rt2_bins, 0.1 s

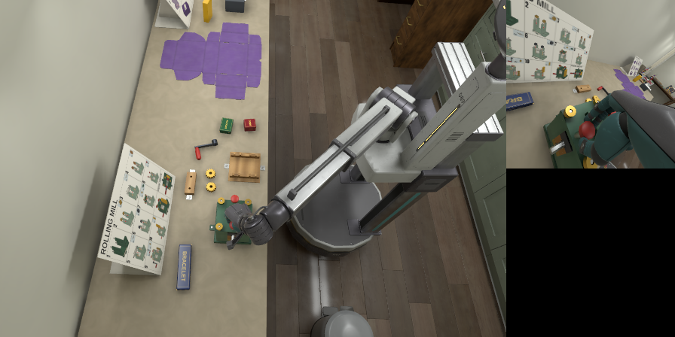R 669 429 206, 0 2 -100, 49 -87 -2, 24, tips 15 27 122, 24 67 123, 6 66 122, -8 29 69, -17 30 59. Base. Camera 688 820 1370, -7 -47 -88, -100 3 6

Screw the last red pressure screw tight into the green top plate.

0 128 128 128 128 128 161 187 128 127 128 128 128 128 128 128 128 128 128 128 128 128 128 128 128 128
